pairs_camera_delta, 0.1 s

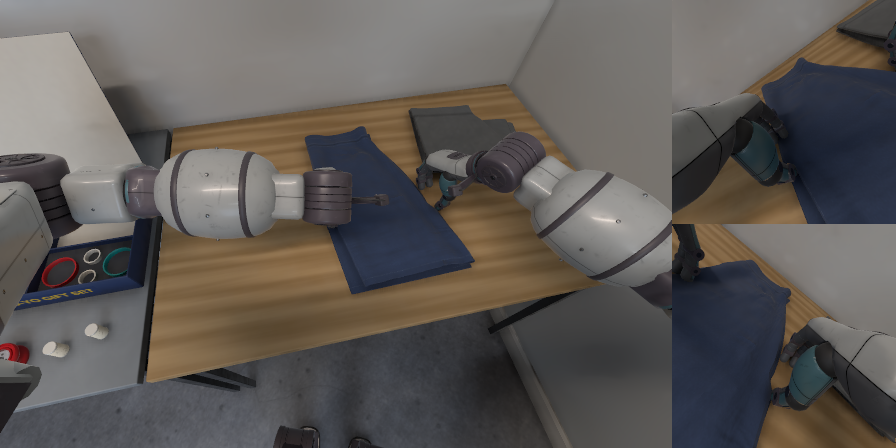R 248 -78 783, 0 53 85, -36 -80 49, 52, tips 22 22 153, 30 94 154, 6 95 155. L -17 -36 747, 0 50 87, 20 85 -49, 51, tips 21 -22 153, 30 -94 155, 6 -93 154. Base. Head 10 58. Camera 646, 0 -52 -85

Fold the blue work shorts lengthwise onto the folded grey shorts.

R: position x=+0 y=+3 z=+4 grip=+1 thumb thumb_x=+0 thumb_y=+0 thumb_z=+0 index index_x=+0 index_y=+1 index_z=+1 middle middle_x=+0 middle_y=+0 middle_z=+0 | L: position x=+0 y=+3 z=+5 rotation rx=+0.3 ry=+0.0 rz=+0.0 grip=+1 thumb thumb_x=+0 thumb_y=+0 thumb_z=+0 index index_x=+0 index_y=+1 index_z=+0 middle middle_x=+0 middle_y=-1 middle_z=+1 | base forward=+0 left=+0 turn_left=+0.0 | head pan=-0.1 tilt=+0.0
